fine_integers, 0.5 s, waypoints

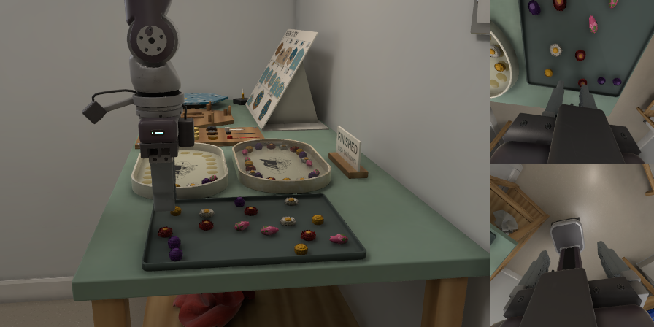R 334 -106 234, 0 0 -100, 0 -100 0, 94. L 300 354 54, 1 1 -100, 52 -85 0, 32. Base. Camera 708 -193 304, -43 86 -28, 89 45 -1
33365,-10622,23412,31393,4,-31,9400,29981,35434,5383,-30161,-8535,-142,3192,0,0,0

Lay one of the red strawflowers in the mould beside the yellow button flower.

33357,-10620,23404,31413,1,-16,9400,31207,33279,3794,-30132,-8895,-139,3192,-2,-4,-1
